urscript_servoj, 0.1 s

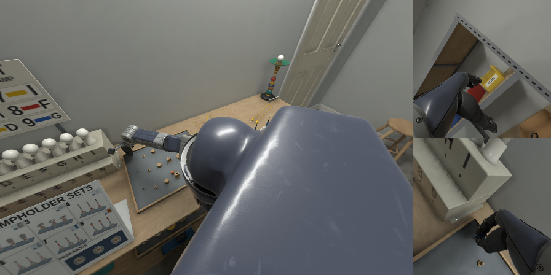R joints 46 54 -66 47 39 -44 16, 646 -412 51, 0 0 -100, 97 -25 0, 2, tips 16 38 124, 24 54 125, 7 56 125, -10 40 63, -21 40 57. L joints 82 27 -72 134 -39 -82 33, 398 457 392, 34 71 -62, -45 -46 -77, 96, tips 15 12 123, 21 -106 124, 4 -106 125, -13 -107 122, -28 -104 102. Torso joints 609. Base. Head -70 46. Camera 61 -76 721, 23 -65 -72, -94 -34 0
servoj([0.8029, 0.9372, -1.1446, 0.8181, 0.6751, -0.7755, 0.2736]) # right
rq_move(251) # right
set_thumb([0.016, 0.038, 0.124]) # right
set_index([0.024, 0.054, 0.125]) # right
set_middle([0.007, 0.056, 0.125]) # right
set_ring([-0.010, 0.040, 0.063]) # right
set_little([-0.021, 0.040, 0.057]) # right
servoj([1.4282, 0.4791, -1.2649, 2.3460, -0.6871, -1.4309, 0.5813]) # left
rq_move(0) # left
set_thumb([0.015, 0.012, 0.123]) # left
set_index([0.021, -0.106, 0.124]) # left
set_middle([0.004, -0.106, 0.125]) # left
set_ring([-0.013, -0.107, 0.122]) # left
set_little([-0.028, -0.104, 0.102]) # left
set_torso([0.609])
set_base([0.000, 0.000, 0.0000])
set_head([-1.2233, 0.8046])

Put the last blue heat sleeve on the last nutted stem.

servoj([0.8283, 0.9642, -1.1298, 0.8957, 0.6725, -0.8600, 0.2863]) # right
rq_move(254) # right
set_thumb([0.016, 0.045, 0.122]) # right
set_index([0.023, 0.050, 0.124]) # right
set_middle([0.006, 0.052, 0.123]) # right
set_ring([-0.010, 0.040, 0.060]) # right
set_little([-0.021, 0.040, 0.055]) # right
